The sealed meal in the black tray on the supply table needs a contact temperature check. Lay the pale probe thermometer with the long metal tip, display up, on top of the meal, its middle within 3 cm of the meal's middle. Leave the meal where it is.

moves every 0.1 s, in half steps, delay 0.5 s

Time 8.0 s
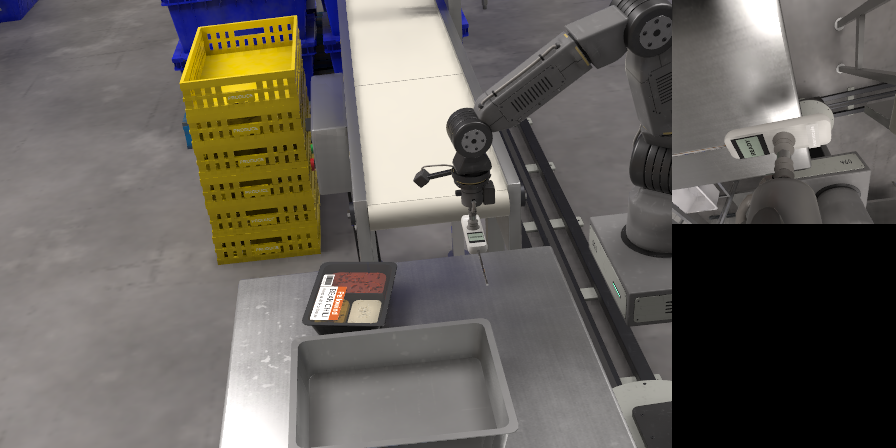C531 R539727618500600500499500600000e618640627

R395500469499510502500
R395502469499510502500
R401506471499508502500
R411512474499508502500
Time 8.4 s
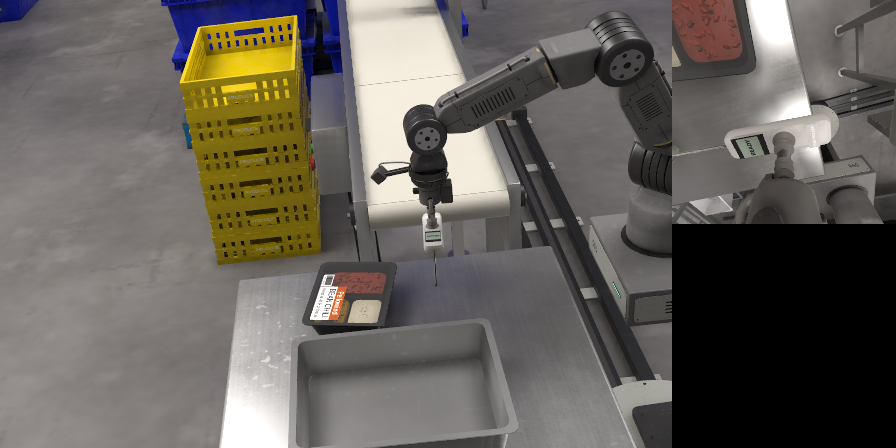C531 R518723612501600500506500600000e604648618

R440528483
R469542493499504502500
R489536496
R496530500
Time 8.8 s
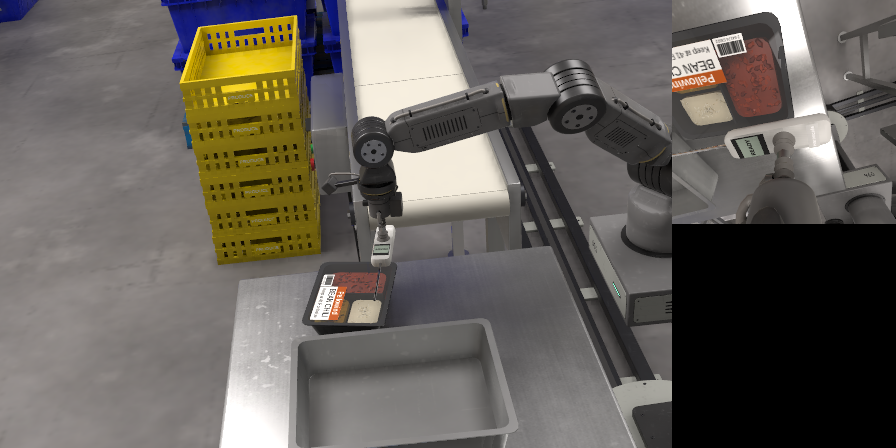C531 R495723605501600500513500599000e584665612

R500520500
R500514500
R500508500
hold
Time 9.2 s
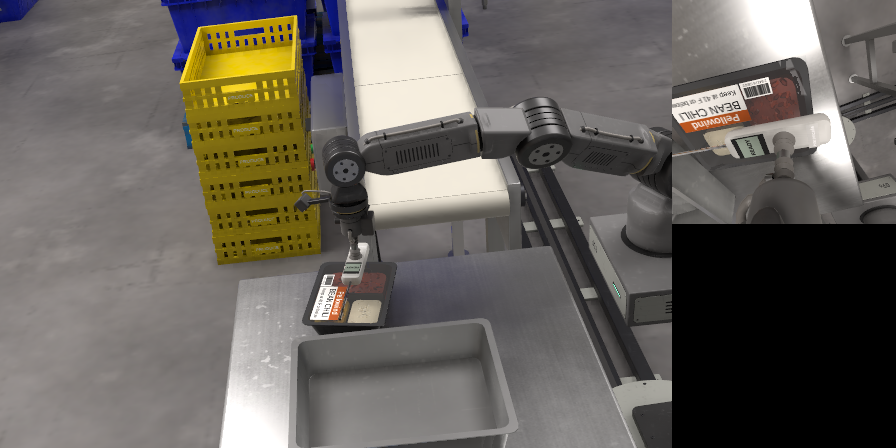C531 R484728602500600500517500599000e570682614

hold
R500506500500500500530
hold
hold
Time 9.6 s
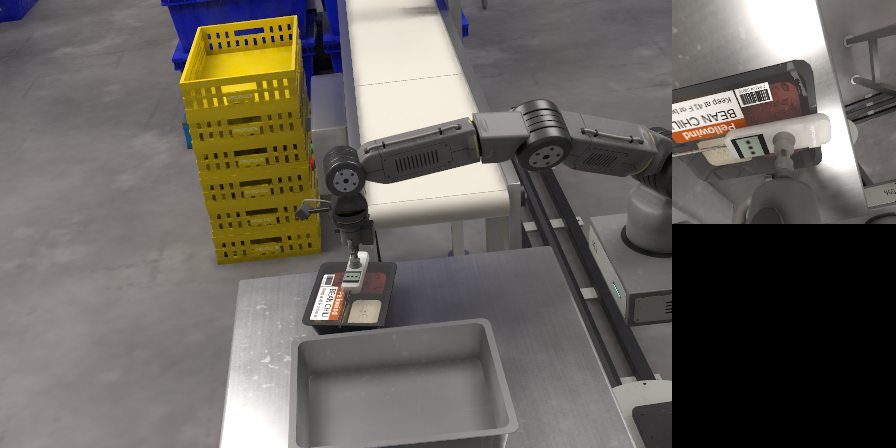C531 R483733602500600500517500599000e570682614

hold
hold
hold
R500492500
R502472501
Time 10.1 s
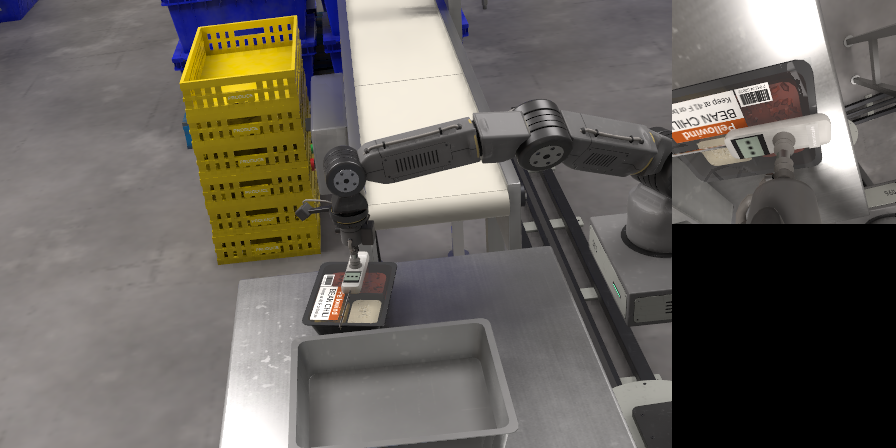C531 R483733602500600500517500599000e570682614

R506452501
R516436505
R526432507
R537432508
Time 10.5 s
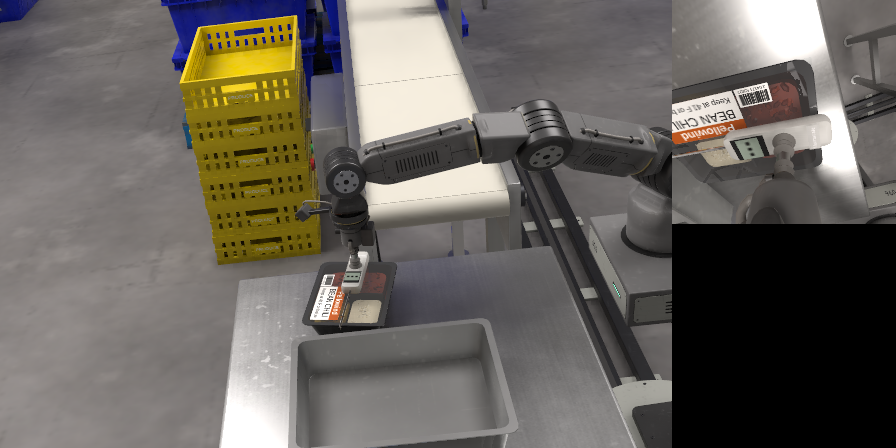C531 R483734602500600500517500599040e570682614

R539440509
R534450509
R525464506
R512482503
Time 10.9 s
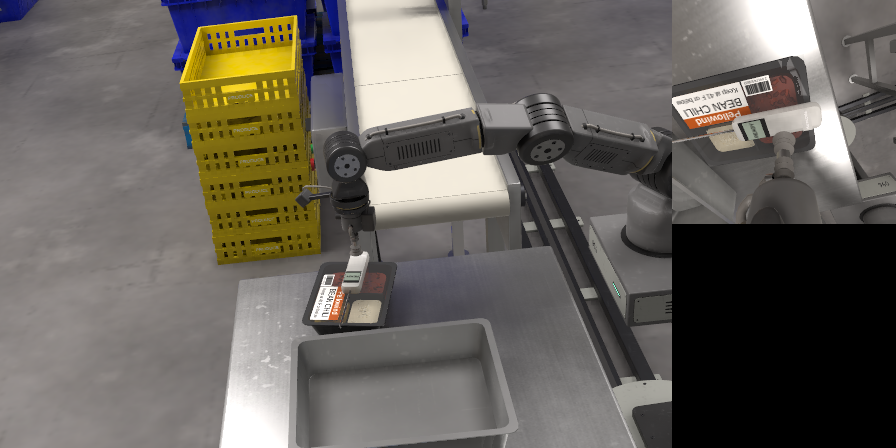C531 R485724602500600500517500599040e572679615

hold
hold
hold
hold
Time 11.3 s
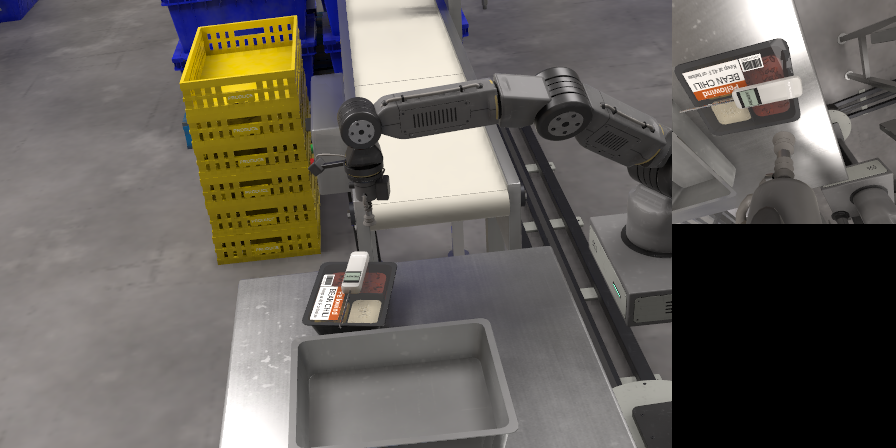C531 R493711604499600500517500599040e580668615

hold
hold
hold
hold
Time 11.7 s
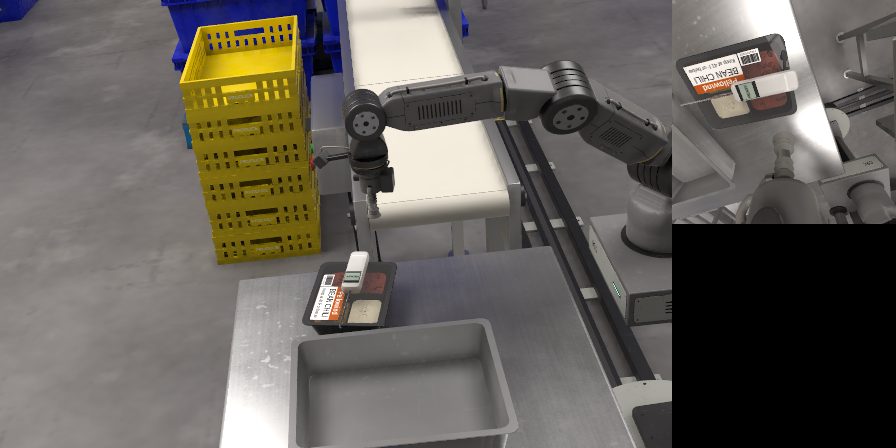C531 R494709604500600500517500599040e581666615

hold
hold
hold
hold
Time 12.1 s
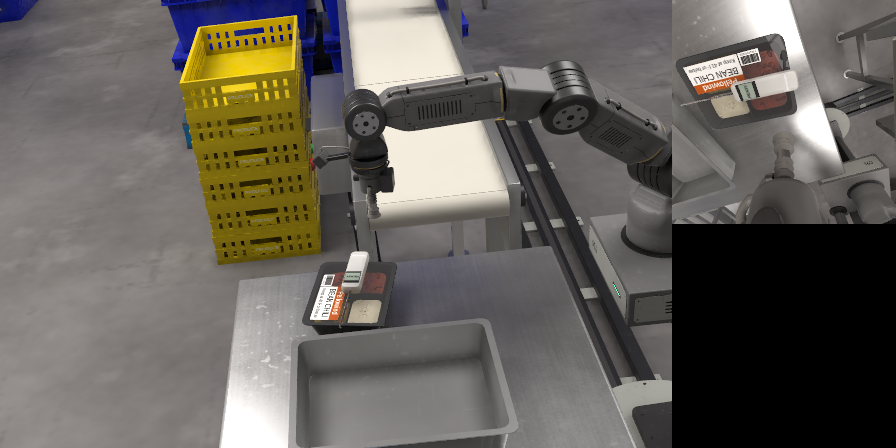C531 R494709604500600500517500599040e581666615

hold
hold
hold
hold
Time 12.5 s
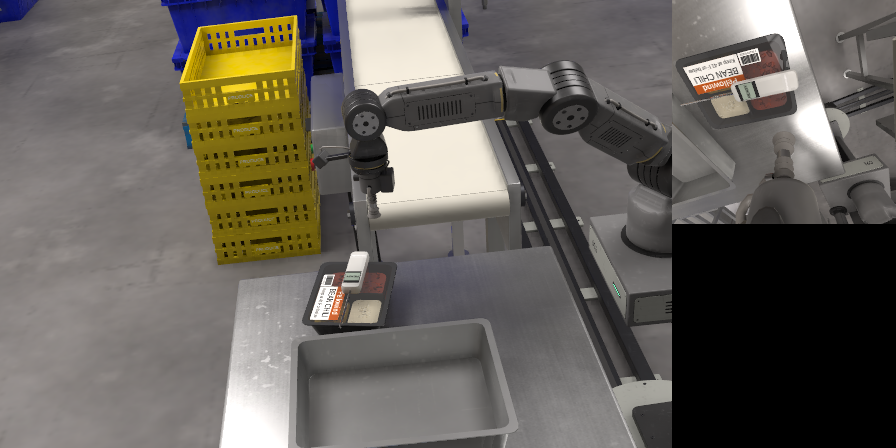C531 R494709604500600500517500599040e581666615

done
